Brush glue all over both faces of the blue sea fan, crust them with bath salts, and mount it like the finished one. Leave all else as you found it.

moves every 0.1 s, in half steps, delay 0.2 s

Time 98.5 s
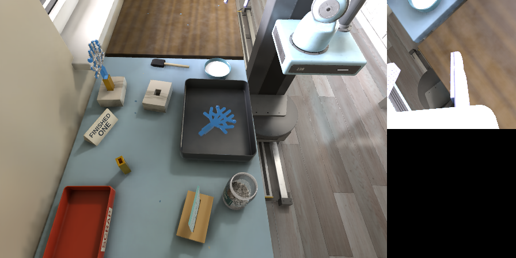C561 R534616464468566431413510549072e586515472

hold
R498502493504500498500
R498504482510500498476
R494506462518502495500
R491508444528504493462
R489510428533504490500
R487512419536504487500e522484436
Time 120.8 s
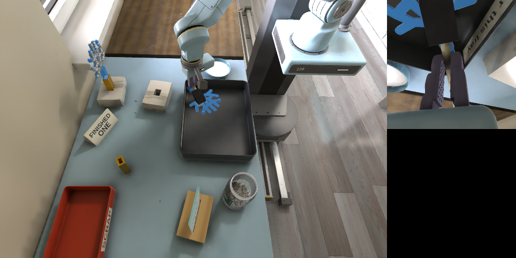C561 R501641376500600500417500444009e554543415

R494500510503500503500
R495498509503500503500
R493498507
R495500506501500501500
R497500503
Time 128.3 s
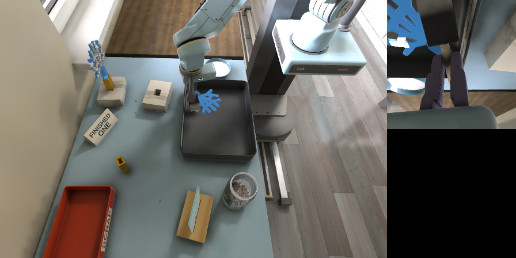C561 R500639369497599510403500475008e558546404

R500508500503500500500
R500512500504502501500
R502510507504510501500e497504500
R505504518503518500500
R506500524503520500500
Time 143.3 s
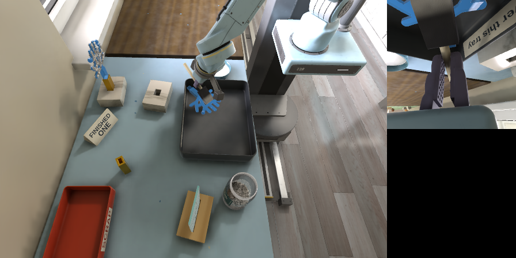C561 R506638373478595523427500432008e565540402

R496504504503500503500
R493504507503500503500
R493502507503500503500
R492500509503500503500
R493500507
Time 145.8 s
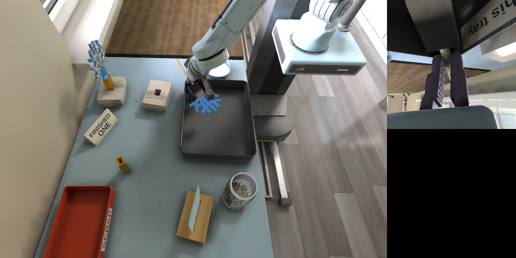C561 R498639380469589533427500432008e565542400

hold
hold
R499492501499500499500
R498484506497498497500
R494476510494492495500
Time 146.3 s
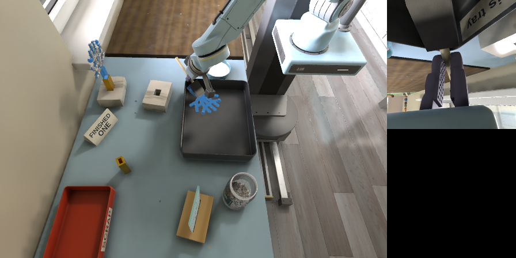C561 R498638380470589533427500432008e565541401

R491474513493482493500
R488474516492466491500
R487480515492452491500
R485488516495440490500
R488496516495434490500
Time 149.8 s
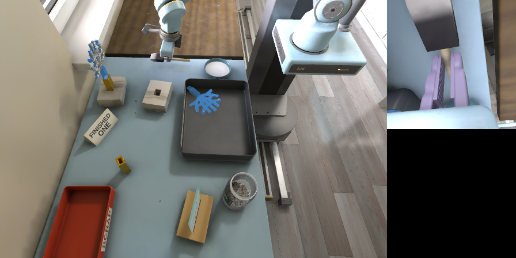C561 R477647415488599501509500600008e537561464

R500514503
R500508500
R500504500
hold
hold
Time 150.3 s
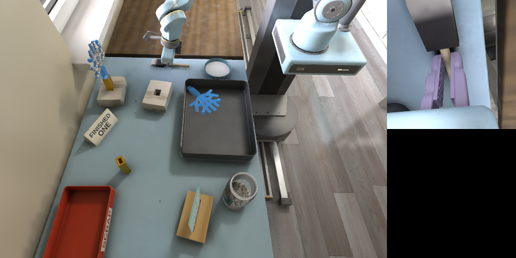C561 R477653416487599501508500600009e536563464

hold
R500500500500500500513
hold
hold
hold
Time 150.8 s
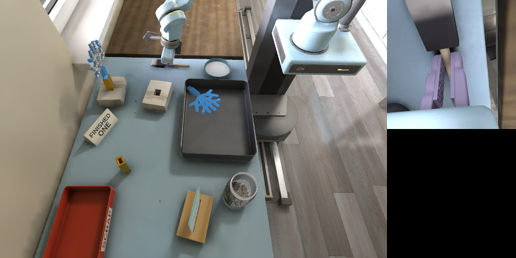C561 R477653415488599501508500600013e536564464

R500500500500500500504
R500500503
hold
R500500506
R502496504
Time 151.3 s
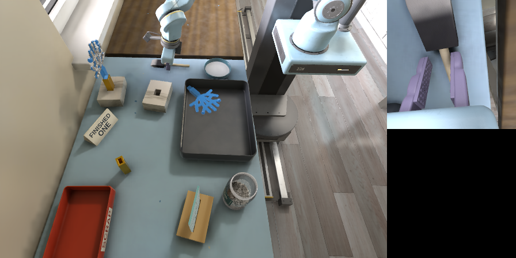C561 R477653416488599501508500600026e536563464

R500488503e503496505
R500474500e506490505
R500460500e510480504
R504448493501500501500e515470498
R509442481500498503500
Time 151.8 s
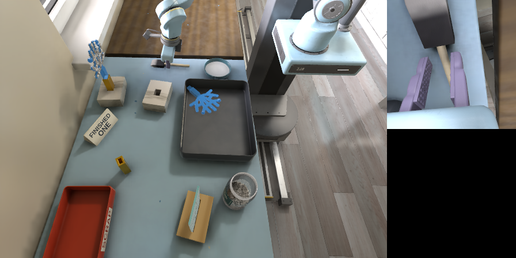C561 R477649417488599501508500600026e537561465

R520446462499496504526
R531450442500494506500
R541458424502490507540
R550464411502488507540
R555468402500488506500e513474450
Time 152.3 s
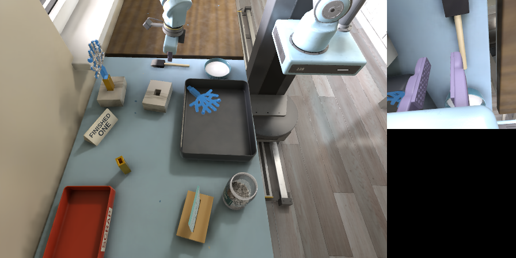C561 R481636409485599500505500600032e542552462

R556472398500488503500e508482449
R555474402500490500500
R558476399499490499500
R558478399499488499500
R557480400500488500500e508498437
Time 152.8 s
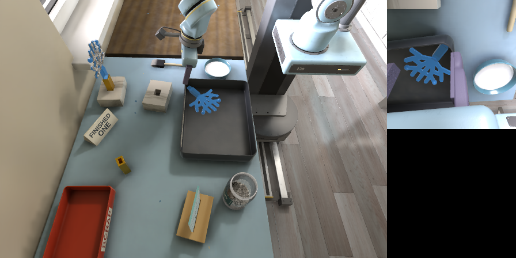C561 R498626380481598499494500600072e546544444

R557482400500488503500
R554486401499488507500
R554488401497488513500
R552492399497488519500e524498431
R552494396495488527500e530496427
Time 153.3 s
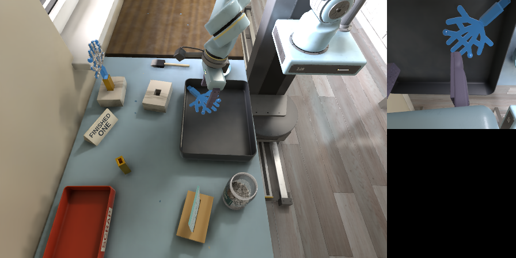C561 R514621353477597496482500598072e550543425

R551496398491488535500e538492424
R551496398488488543500e551488419
R551496395485488553500e560492412
R547496400482488559500e564498410
R543496407480488562500e565508408
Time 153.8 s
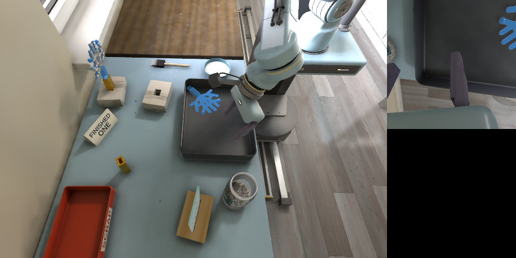C561 R528620325449585485472500596072e562541403

R540496413478490564500e565522408
R538496421478490561500e563532411
R534494429478490558500e562538416
R525494448484494545500e547536435
R518496468489496530500
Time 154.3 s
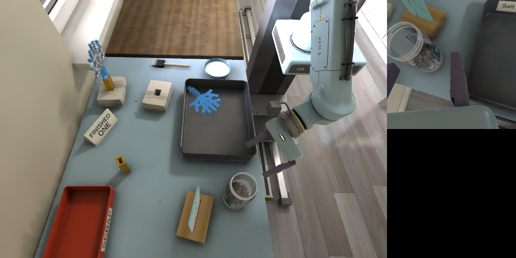C561 R540619301415541465462501593072e580548380

R506498487
hold
hold
hold
hold
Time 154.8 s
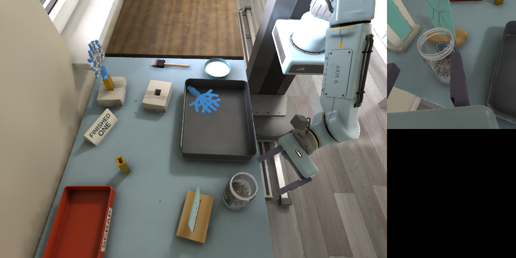C561 R543618295411522461460500592072e584551374

hold
hold
R499502501
hold
hold
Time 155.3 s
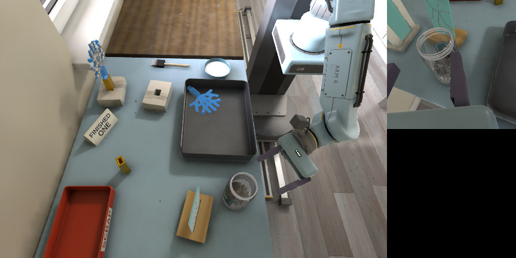C561 R543618295411522461460500592072e584551374

R499500499
R491504498
R483508495
R470514492
R461518490
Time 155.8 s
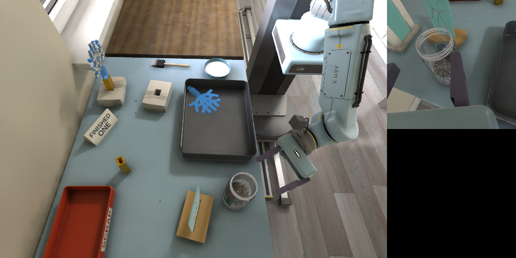C561 R541619295411522461460500592072e583552374

R458520487
R462516485
R467512486e498518490
R471510488499500501495
R481506488
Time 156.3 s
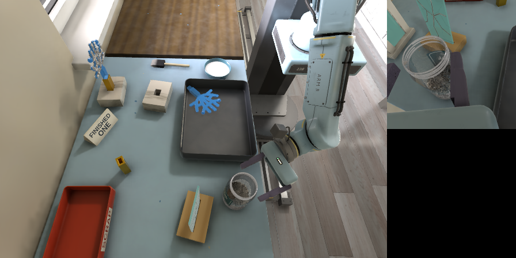C561 R531623292411522461460500592072e579559372

R488504492500500500495
R495502493
hold
hold
R500498500500500500460
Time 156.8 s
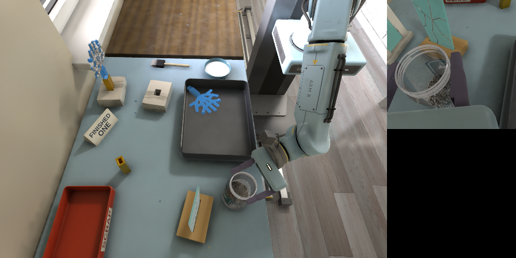C561 R528625289410522461460500592065e579561371

R500498500500500500460
R500500500500500500490
R500502500500500500490
R500502500500500500490
hold
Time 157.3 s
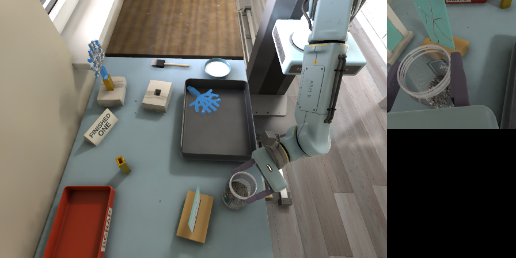C561 R528625289410522461460500592061e579561371

hold
hold
hold
R500496500
R500488500
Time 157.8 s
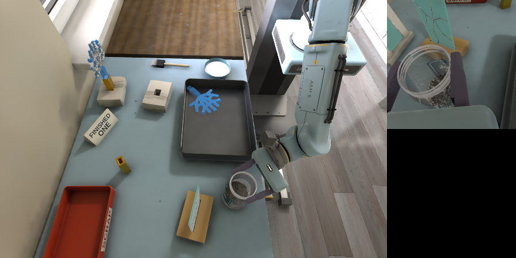C561 R528625289410522461460500592061e579561371

R500470503
R499456510498502496500
R499446526497508489500
R497444543496514483500
R495454565493520475500e488442553
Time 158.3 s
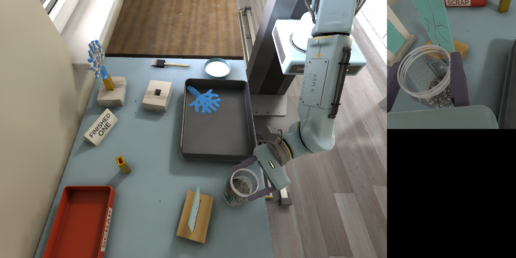C561 R528619290410523462461501592061e580557373

R495470584491526468500e480444562
R494486597489530464500e478450566
R495496602488534460500e477454568
R492506605483536458500e473460572
R492512605481534461500e470466575
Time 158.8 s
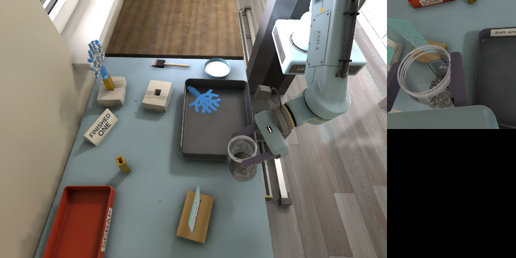C561 R527609308413543477481514597061e576542387

R493518604479534463500
R492520602477534463500
R492524600472534465500
R490526598471534466500e467486588
R491528588470534468500e465494587
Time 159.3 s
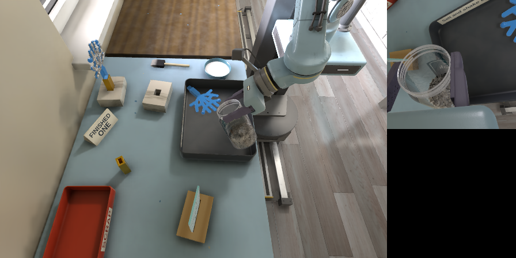C561 R524613339431572492523532592061e568531412

R492530576467534468500e468498581
R495528557464536471500e470504573
R496526537462536474500
R498522517460534475500
R500520503458534478500
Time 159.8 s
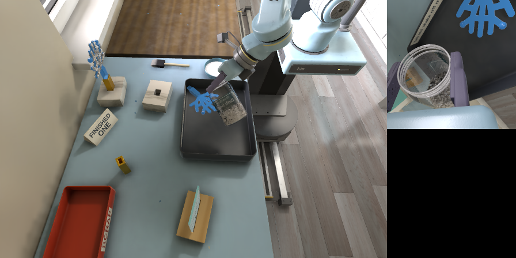C561 R522620358449585489557543569061e561531430

R500518494456536483500
R500516494458534484500e474524536
R500514494462530488500e475524534
R498512496467526492500
R501508496476518494500
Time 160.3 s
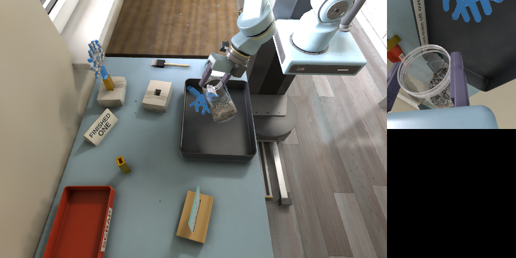C561 R522626360459586470583549528061e554535441

R500504497483512495500
R499502499490506499500
hold
hold
hold
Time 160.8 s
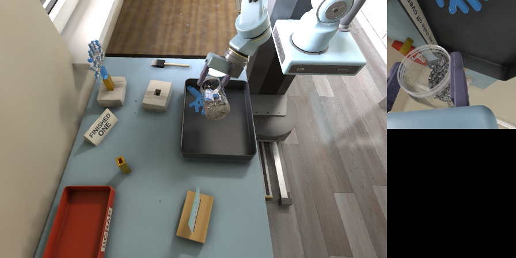C561 R521628359458582460588547505061e550540446

hold
hold
hold
hold
hold
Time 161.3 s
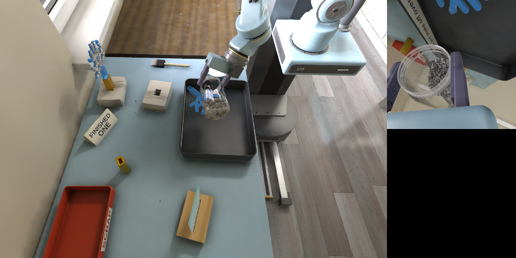C561 R521628359458581460588547505061e550540446

hold
R500498500493500499500
R500498503486500498500
R500498503476500497500
R501498501469500496500
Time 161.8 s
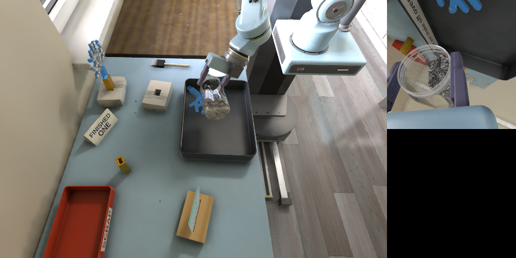C561 R521628359459580457588547503061e549541448

R499496501470500497500
R497496500474500499500
R491498492483500498500
R484500488
R479498484497500500500
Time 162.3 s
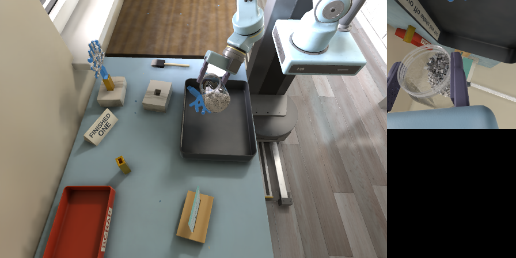C561 R521628359460570441589545493061e542551460

R476498482
R476500479497500500500
R477498477
R480498477
R487498478
